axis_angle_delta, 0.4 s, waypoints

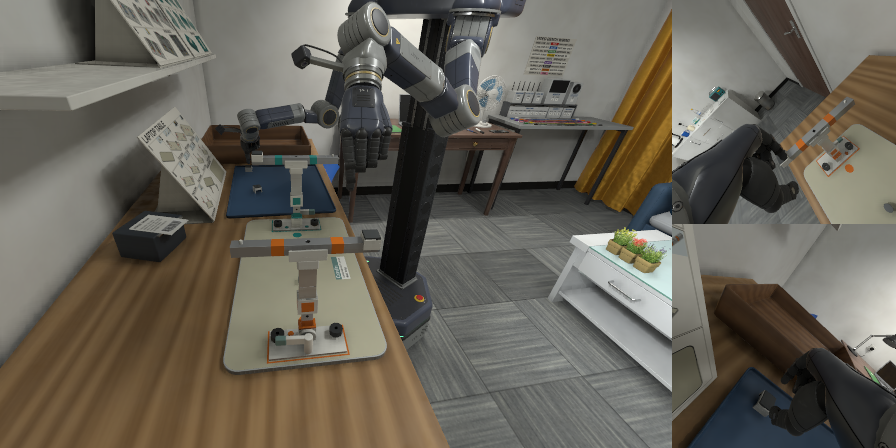R 450 -458 865, -9 -18 -98, -39 -90 20, 21, tips 15 22 124, 15 72 125, 7 43 74, -10 40 65, -21 39 59. L 657 386 1110, 1 2 -100, -64 -77 -2, 21, tips 15 -22 124, 15 -72 125, 6 -44 74, -10 -40 66, -22 -39 59. Base. Camera 987 728 1298, -57 -64 -51, -77 64 5

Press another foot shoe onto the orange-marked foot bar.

right position: 0.8 1.3 2.9; rotation: 0.07 0.09 0.99 26.3; gripper: 2.1; thumb: 0.0 0.0 0.0; index: 0.0 0.0 0.0; middle: 0.0 0.0 0.0; ring: 0.0 0.0 0.1; little: 0.0 0.0 0.0
left position: -2.0 -10.4 0.9; rotation: -0.03 0.04 -1.00 10.4; gripper: 2.2; thumb: 0.0 0.1 0.0; index: 0.0 -0.1 0.0; middle: 0.0 0.0 0.0; ring: 0.0 0.0 0.0; little: 0.0 0.0 0.0
base: 0.0 0.0 0.0
